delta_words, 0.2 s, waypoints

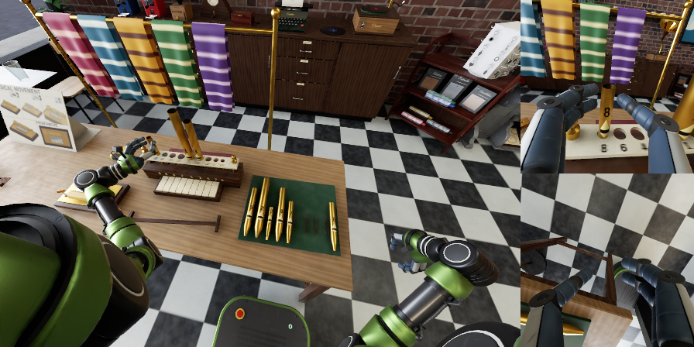R 471 699 196, 9 100 4, 24 1 -97, 39, tips 0 -29 145, 12 28 146, -12 27 146. L -459 560 599, 23 1 97, 97 -1 -23, 26, tips 0 22 145, 12 -21 146, -12 -21 146. Base. Head 11 52. Camera 770, 0 79 62, 100 0 0

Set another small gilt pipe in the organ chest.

R right 0 close 1t500500500i500500500m500500500 L right 4 up 3 near 28 tipnear 1 open 6t500503500i500496500m500496500 B500500500
